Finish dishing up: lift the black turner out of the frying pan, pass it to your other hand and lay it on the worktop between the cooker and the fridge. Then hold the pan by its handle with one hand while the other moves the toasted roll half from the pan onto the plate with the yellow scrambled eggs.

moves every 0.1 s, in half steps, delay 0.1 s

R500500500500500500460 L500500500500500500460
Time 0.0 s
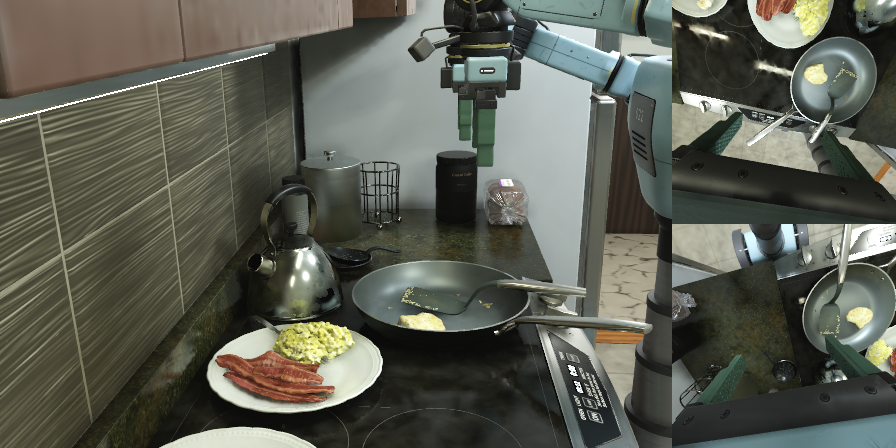C517 R559554565500600500485500401110e595511630 L547544474500600500515501599110e608505432

R502504499499504498460 L510510508499502498460
R504512501498510492460 L525526516499502496460
R509522502496518486470 L541546528499504496464
R511530501497526482500 L556562541497508495500
R511532501497528480500 L566568546496508493500
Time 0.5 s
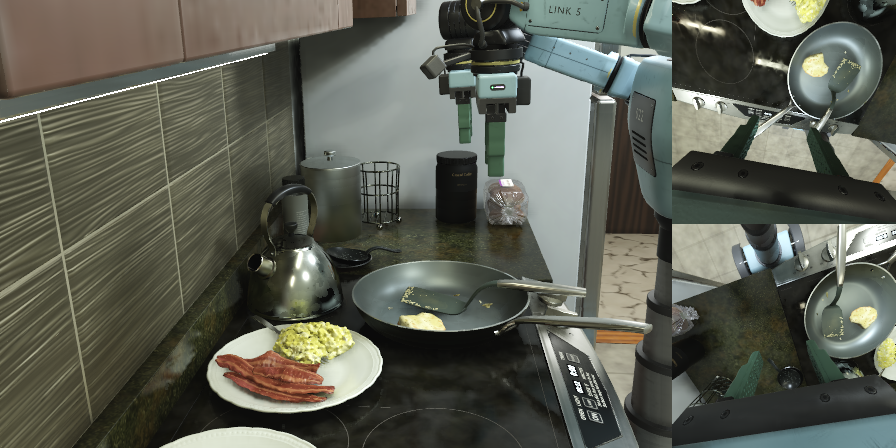C517 R560558565507600498475500403060e594513630 L554552479502600498518501598061e608507430

R513534501497528480500 L568570546497508490500e490524494
R513534501495530481500 L568572546497508490500
R513534501495530481500 L568572546498508492500
R511532503497530480500 L568572546495508491500e475516509
R511532501497530480500 L566572546495506491500e465518518
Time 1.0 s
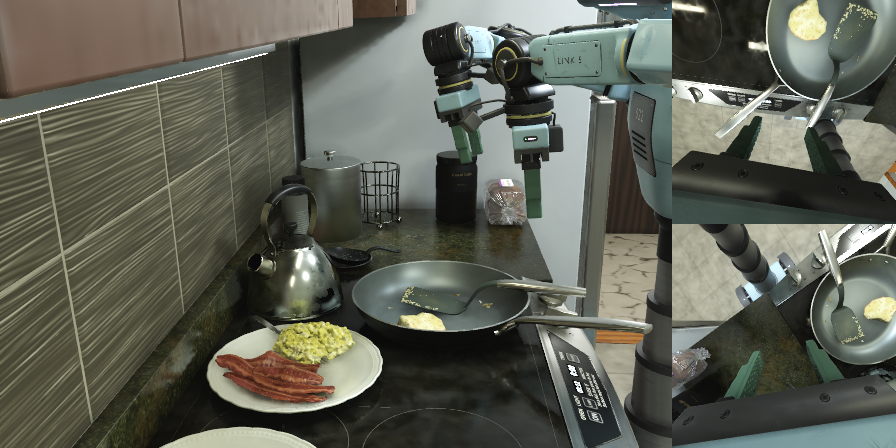C517 R564567566524596490449504414060e592520632 L573572491509599494526503597060e606512429

R510532499495528481500 L564574545498506492500
R510530499495526483500 L563576543498508492500
R508522500496522486500 L560574540498508492500
R506516500497514490500 L555570537498506492500
R504510499498508494500 L543560530498504494500
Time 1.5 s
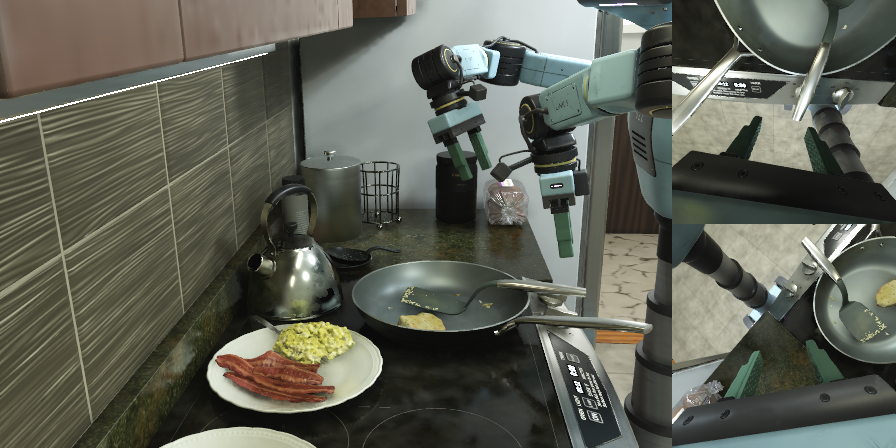C517 R566574566536591480431511428060e592527636 L590592503516598490533505594060e594516437

L530544519499504496500
L515524510e484502519
L505508505
hold
L500500500
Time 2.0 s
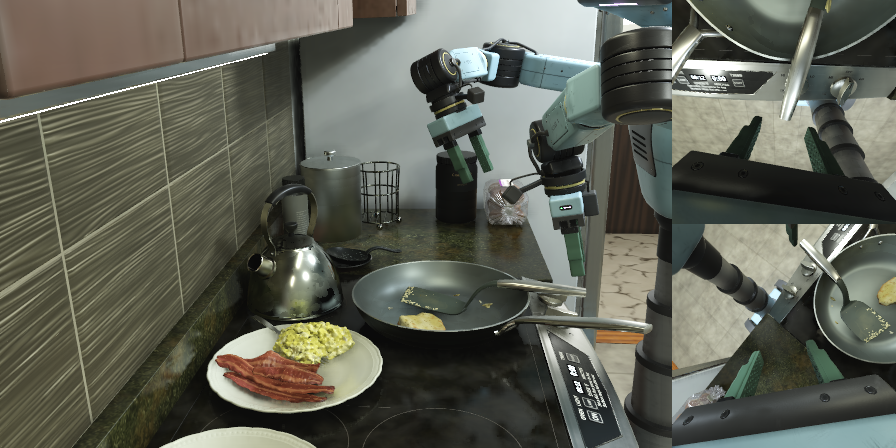C517 R566575565537590479430512430060e592528637 L595601507518598488535505594060e587518445

hold
L500512500
L501534502502498499500
L501550504e484546502
L501556502500496500500e483552505
L501550502
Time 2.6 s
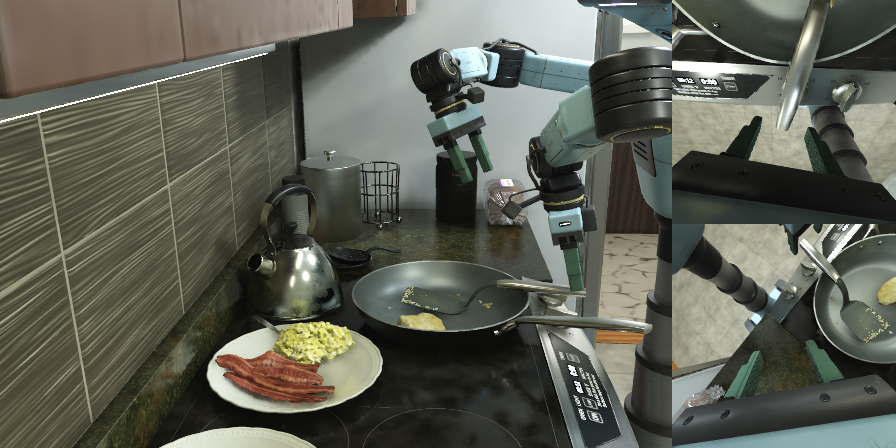C517 R566575565537590479430512430060e592528637 L596609508519598489534504594060e585523445

L502538499e491532506
L502522499e497524497
R500500500 Le501512496
hold
L500500500500500500460
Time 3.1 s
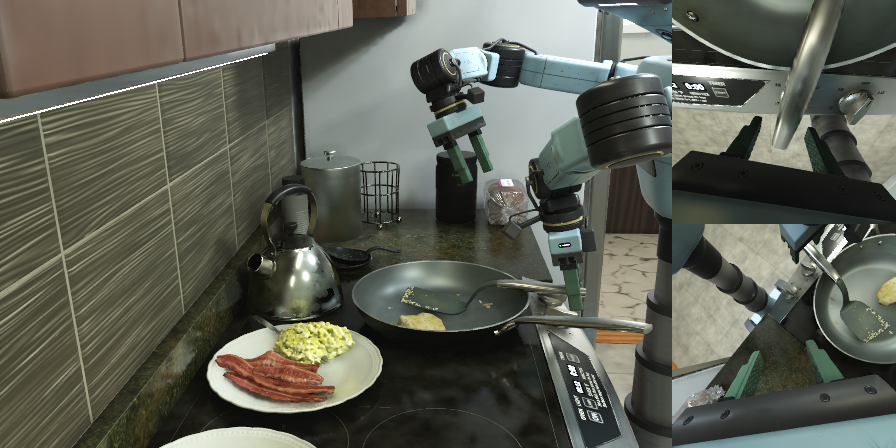C517 R566575565537590479430512430060e592528637 L596616508519598490533504594060e583531446

L500500500500500500460
L500500500500500500460
L500500500500500500460
hold
hold
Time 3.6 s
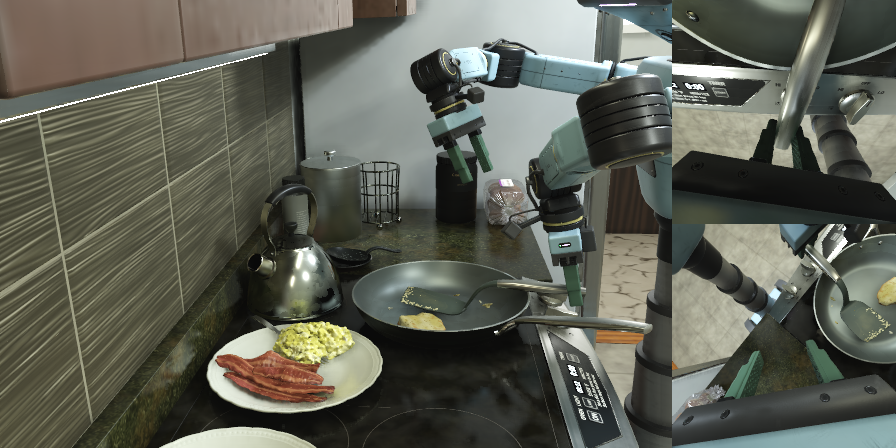C517 R566575565537590479430512430060e592528637 L596616508519598490533504594021e583531445

hold
L500484500
L500460500
L499436502
L499420502
L497428526501510502500
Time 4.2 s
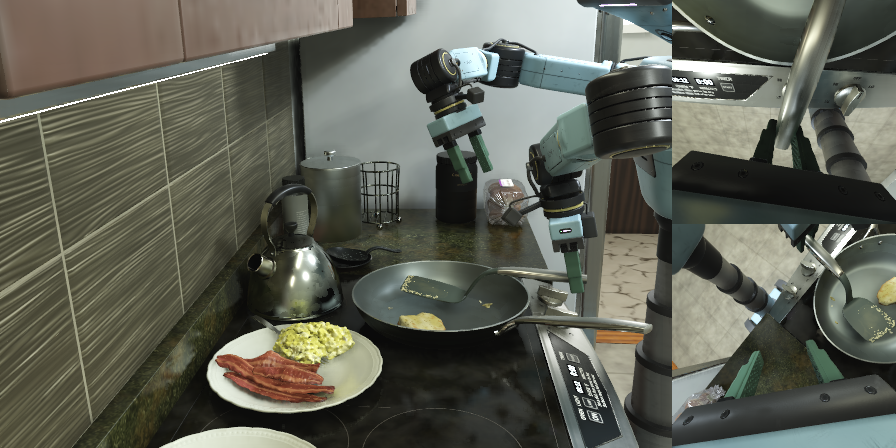C517 R566575565537590479430512430060e592528637 L596608508519598490533504594021e585527444

L493454560503522505500e472460559
L490480586504530507500e456470591
L489498598506534509500e453484604
L491506598507536511500e460494604
L489508592507534511500e470498595
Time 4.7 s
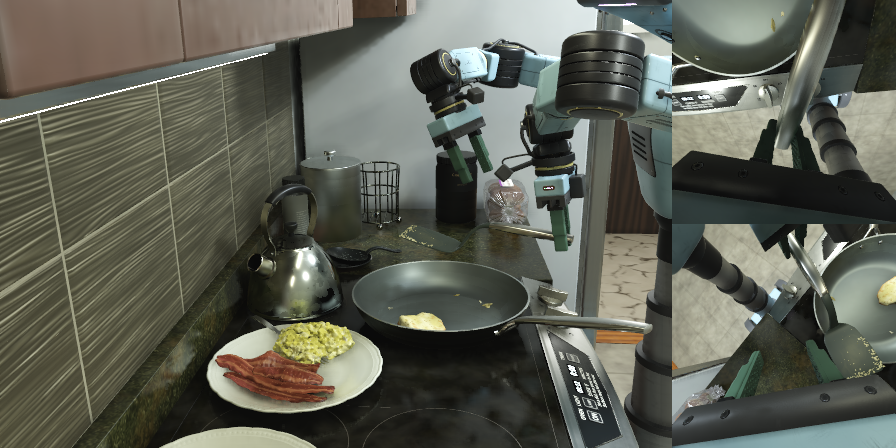C517 R566575566537590479430512430060e592528637 L594597525512599489552504586021e578518461

L491508575506526507500e481502576
L494504553505518505500
L496502530503510503500
hold
L499500502502502501500
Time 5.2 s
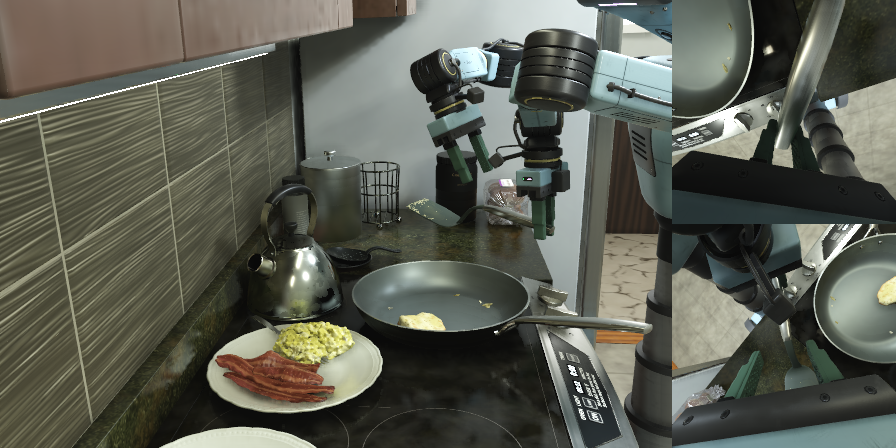C517 R566575566537590479430512430060e592528637 L592599543504599490569504572021e572518479

hold
hold
R505510497
R511526493499500498500
R519546487501500498500
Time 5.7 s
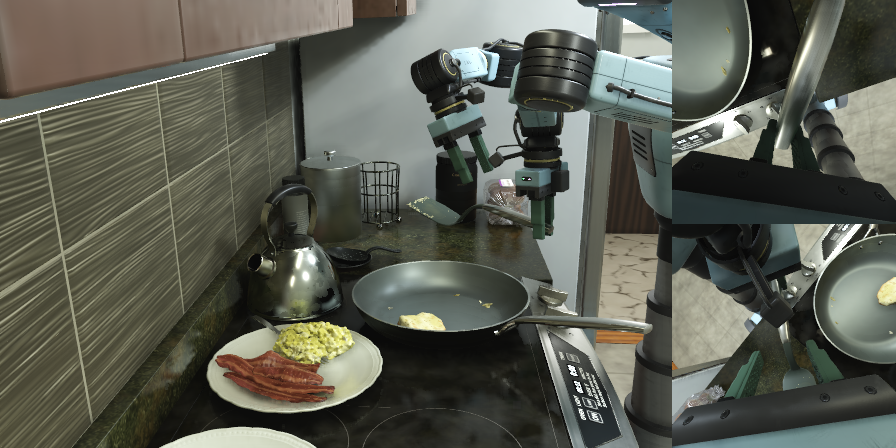C517 R567576565537591479430512430060e592528637 L592599543504600491570504572021e572518479

R525562479e495524495
R525564479e494522493
R523554484
R518540489
R512530493
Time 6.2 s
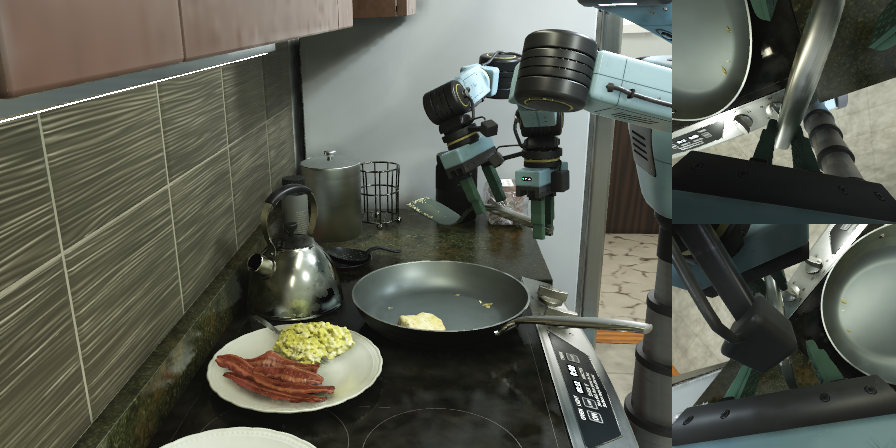C517 R573591561538590479430513430060e591535636 L592599543504600491570504572021e572518479

R507518494499498498500
hold
R500500500500500500500
R501500502500500500460
R501500502500500500460
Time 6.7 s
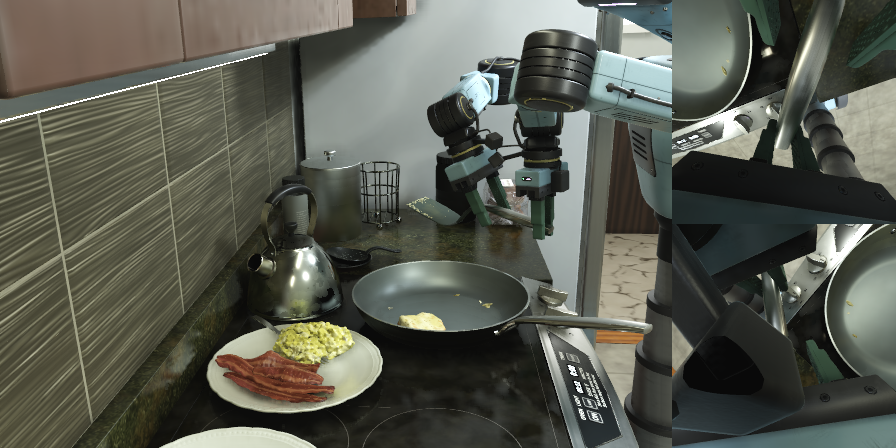C517 R575595559539590479430514429060e590537636 L592599543504600491570504572021e572518479

R500500500500500500460
R500500500500500500460
hold
hold
L500498500501500502539
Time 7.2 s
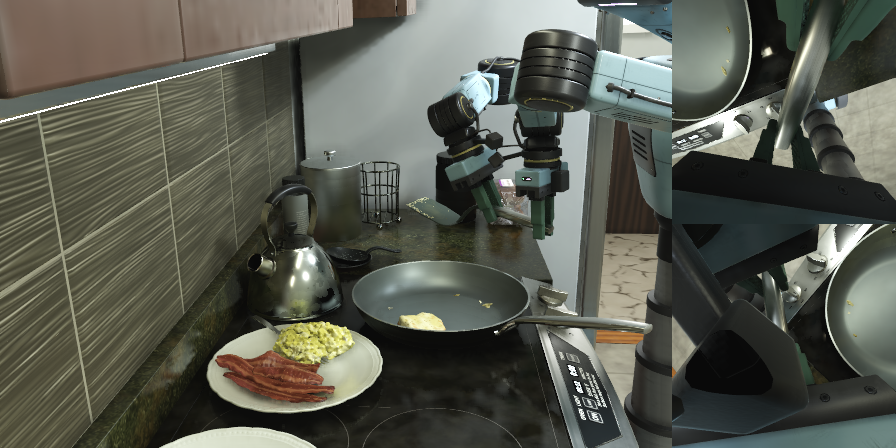C517 R575595560539590479430514429020e590537636 L592599543504600491570504572021e572518479

L500500500500500500500
hold
hold
hold
L501490498
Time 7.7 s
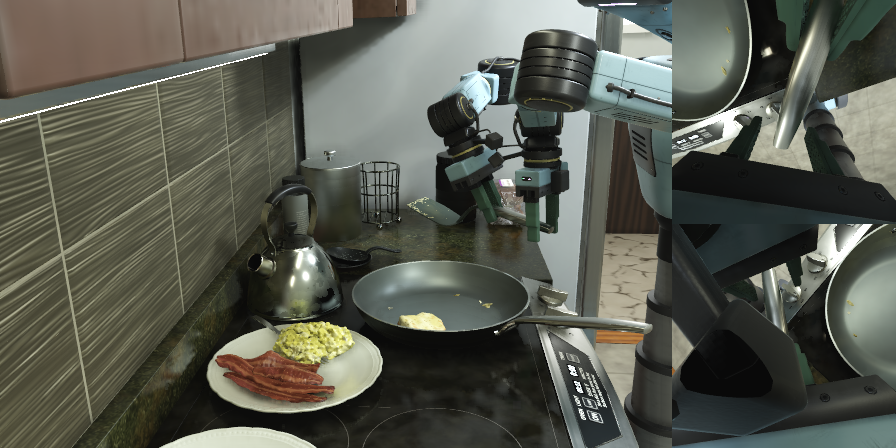C517 R575595560539590479430514429020e590537636 L592599543504600491570504572060e572518479

L503476497
R499506513501500502500 L503464497
R497514534503502503500 L506456498
R491526560505504505500 L506458498
R489536584505504505500 L504468499500500500538
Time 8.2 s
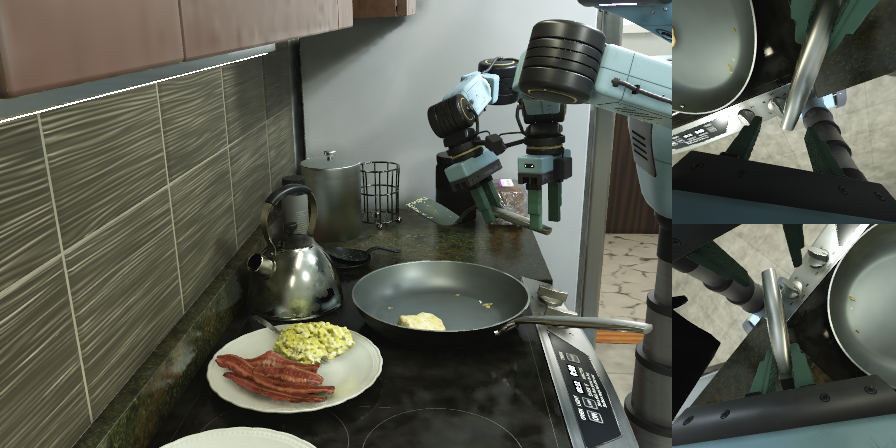C517 R574597563537591480430513430020e591538639 L593591542504600491570504572060e574515477

R489542596506504507500 L495484495500494500500
R487542599506504507500e532506556 L482500488499488502500
R489550582505502505500 L467510478499480504500
R493562558505502505500 L455516471501470504500
R496564530 L449520466503466503500e508510461
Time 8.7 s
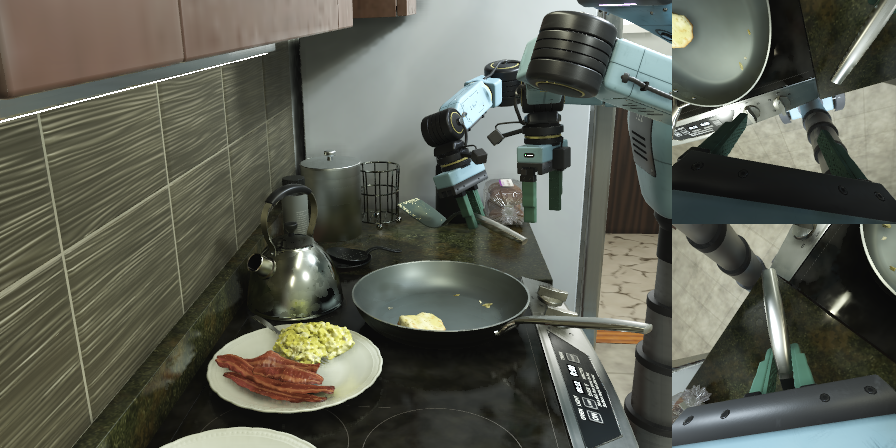C517 R571608587532593483427513433020e599541653 L589588540503600491563505578098e575513473

R499554511 L447520465502466506500
R501540502 L448518466502466506500
R500528500 L448518466502466506500
R499516498 L447518465502464506500
L448518466502466506500
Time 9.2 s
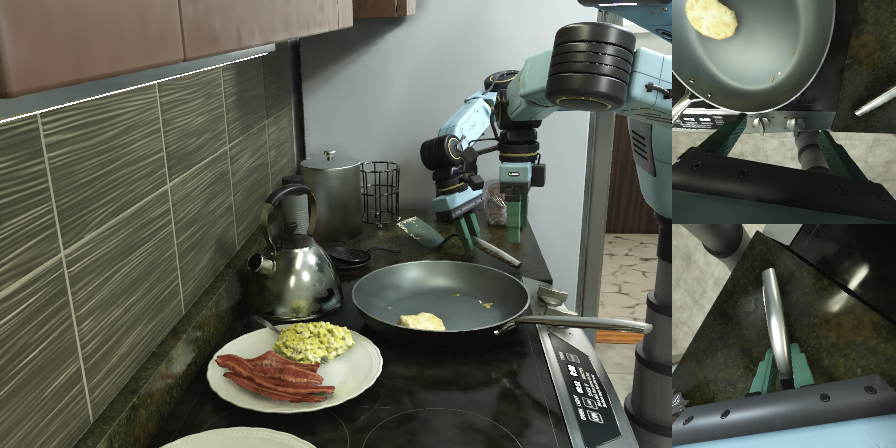C517 R570622591530594484426513434020e600547654 L575593530501600494534505594098e578517461

R500500500 L448520466502466506500
L448520466502466506500
L447518465501466504500e507508481
L445518465501466504500
L448518466500466506500
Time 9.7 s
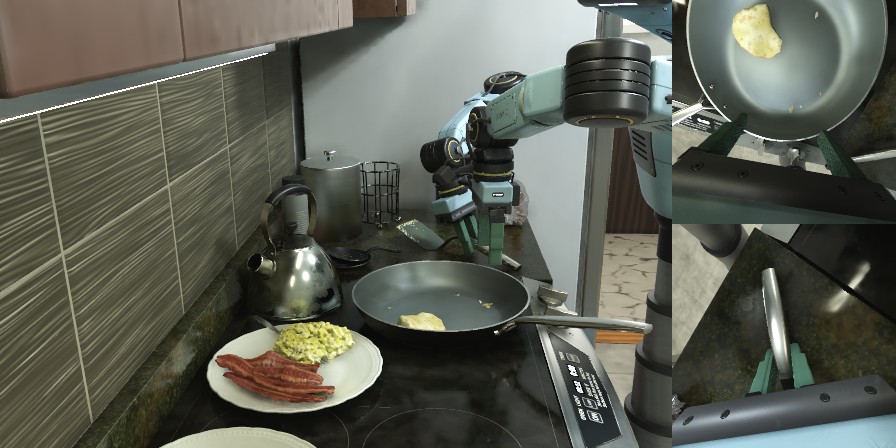C517 R570623591530594484426513434020e600548654 L560598521498600495501505600098e580520454

L447520465500464506500
L445518465502466506500
L448518466502466506500
L452518467502466506500
L454516469502470506500
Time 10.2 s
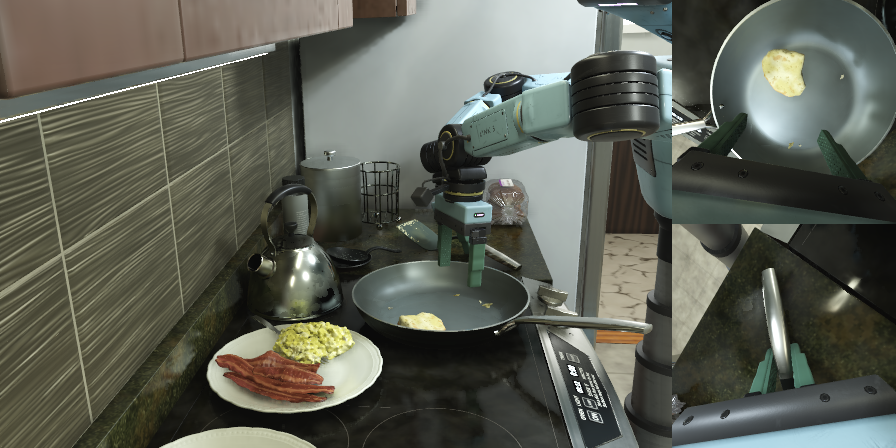C517 R570622591530594484426513434020e600548654 L545604511495600495468503595098e581524450

L462514475501476504500e499506498
L473510483501482502500e499500502
L485504492501490502500
hold
L499500498
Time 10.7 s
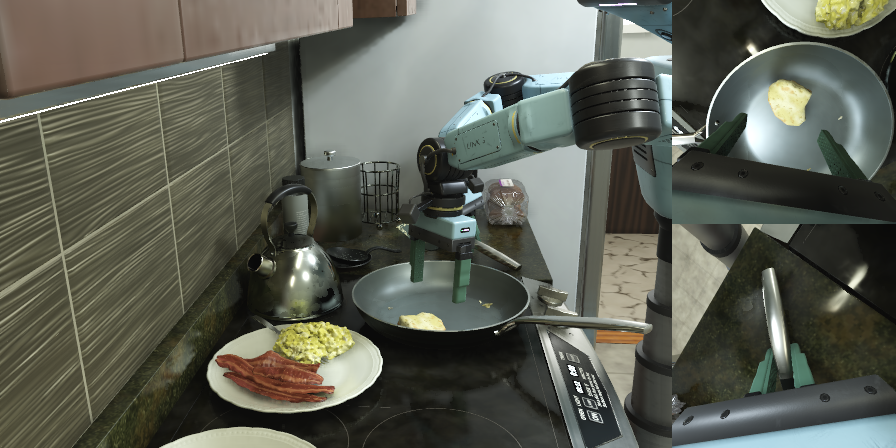C517 R570623591530594484426513434020e600548654 L536607505493600495449501586098e581526450

hold
hold
R500500500
R500502500500500500524
hold
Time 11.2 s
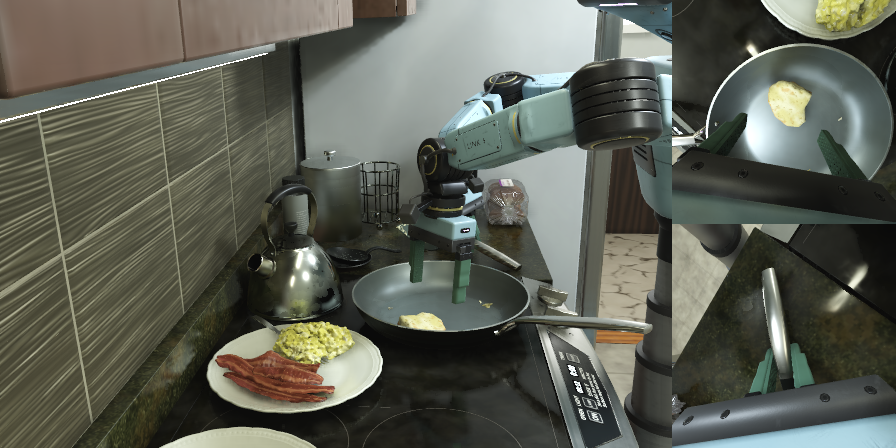C517 R570623591530594484426513434021e600548654 L536607505492600495449501586098e581526450

R500502500
hold
R500500500500500500516
R500486500
R500466500
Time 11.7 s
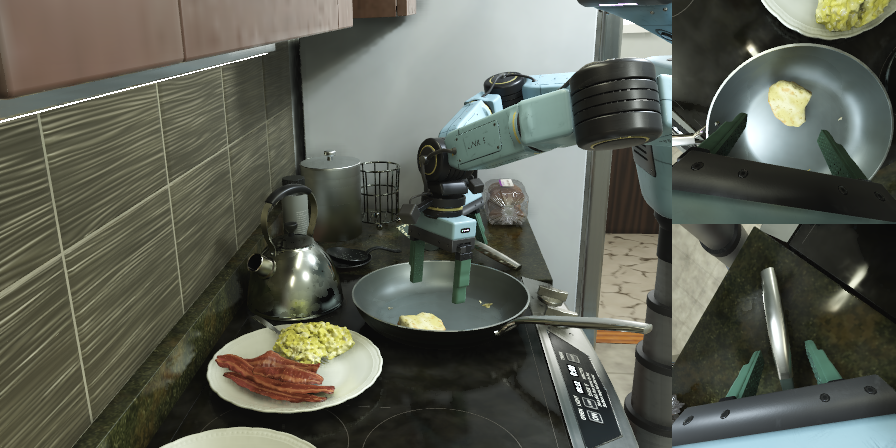C517 R570623591530594484426513434060e600548654 L536607505492600495449501586098e581526450

R501446487498500501500
R501432467493500504500
R502446439486502508500 L500500500
R501474413480504511500e487494481
R503492396476504513500
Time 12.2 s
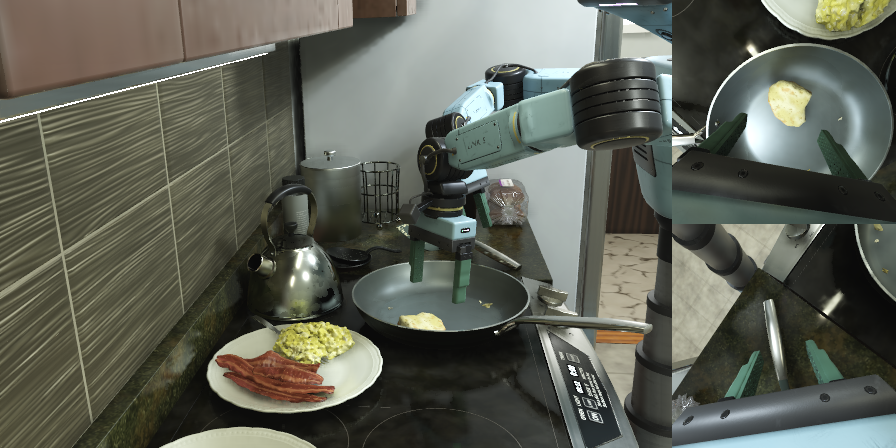C517 R571609581526594477425504434060e600543654 L536607505492600495449501586098e581526450

R504496391475506513500
R504496391473506514500
R504494391473504516500
R502496392475504515500
R502494392475506513500e480516458
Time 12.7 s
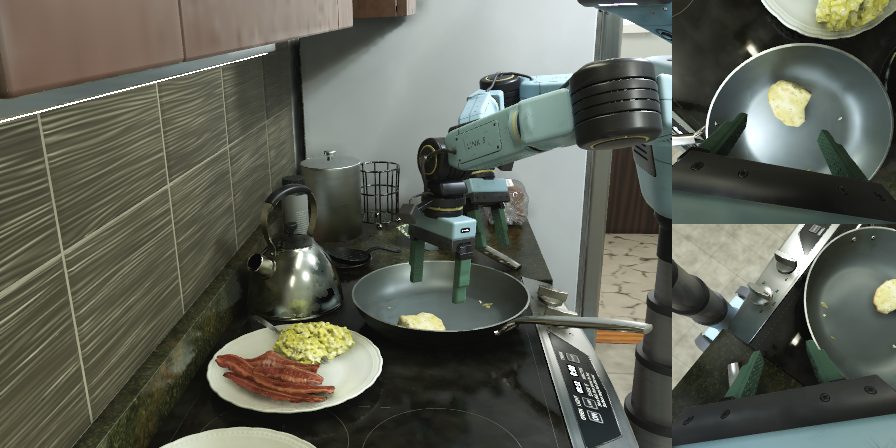C517 R572608551513588454423479439060e595547646 L536607505492600495449501586098e581526450

R503494394473506514500e482516455
R503494394473506516500
R503494394475506515500
R503494394475504515500
R501494394473504516500
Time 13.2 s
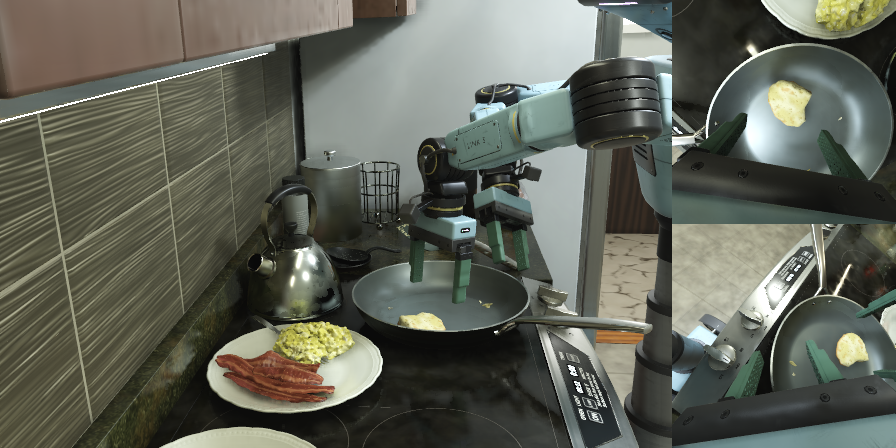C517 R574606522500575434425456451060e590552632 L536607505492600495449501586098e581526450

R501494394473506514500
R499492395475506513500
R499492395475506515500
R500494401475506515500
R500496409479506514500
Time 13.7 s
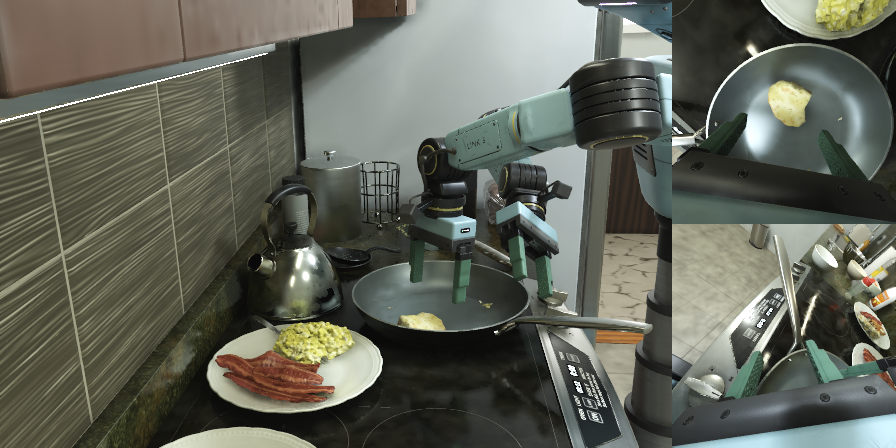C517 R575603492489555417430437467060e589563614 L536607505492600495449501586098e581526450

R499496428482506511500
R499498449488504507500
R497500474493502504500
hold
R498502501
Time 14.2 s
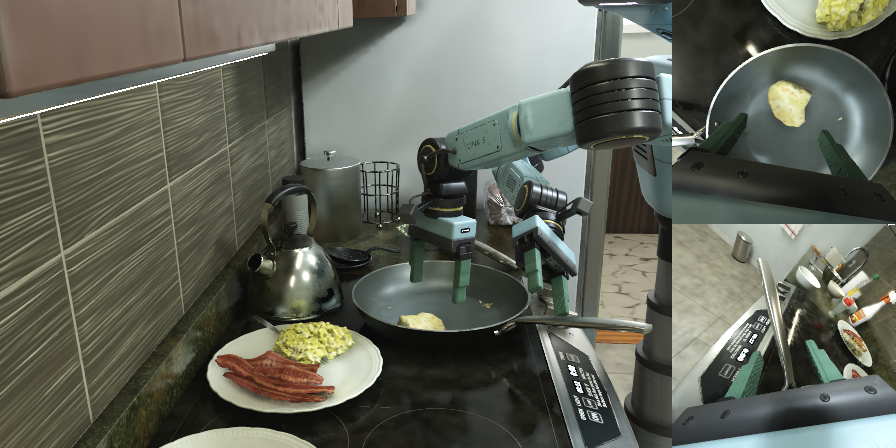C517 R576602478483544412434429477060e593574601 L536607505492600495449501586098e581526450

hold
hold
R500500500
R499502496 L498504499500500500492
R497510482 L488516495500498500500
R493518467500498500500 L478532489498494501500
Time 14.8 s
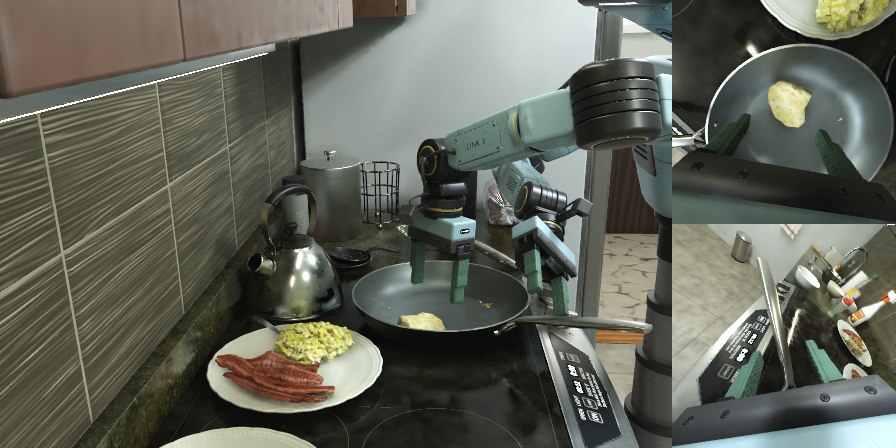C517 R576603477483543412434429478060e593575601 L536607505492600495449501586090e581526450

R493522458500496500500e501486456 L474548486499494502500
R491522459e502486454 L478556487501494502500
R493518467501498502500e504488462 L488550493
R496512476501498502460e503490472 L495538497
R499506488498500501460e503496487 L498528501
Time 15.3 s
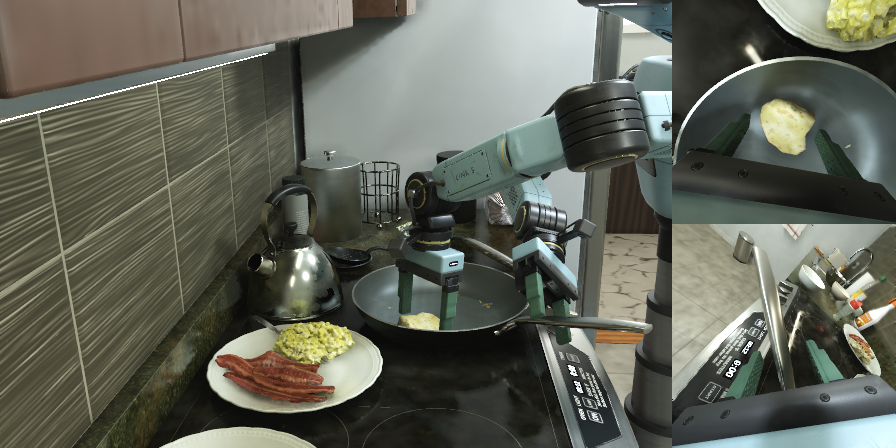C517 R574608467485543411435428476060e594572590 L531620502492600494445500584090e578533452

R499502498500500500460e501500498 L500522500500500500479
R500498500500500500460 L500510500
R500500500500500500472 L500506500
L500502500
hold
